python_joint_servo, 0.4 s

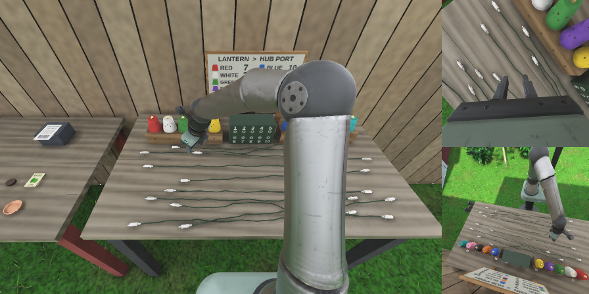R joints 1 30 33 103 -13 32 -23, 550 266 154, 22 27 -94, 84 -54 5, 30. Torso joints 491. Base. Head 0 46. Camera 13 150 704, 70 0 -72, 0 -100 0
arm.servo_j([0.023, 0.525, 0.575, 1.804, -0.235, 0.564, -0.393])
arm.gripper.move(0.030)
torso.move(0.491)
base.move(0.000, 0.000, 0.000)
head.move(0.000, 0.799)

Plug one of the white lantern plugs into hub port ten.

arm.servo_j([-0.147, 0.714, 0.553, 1.575, -0.304, 0.574, -0.393])
arm.gripper.move(0.024)
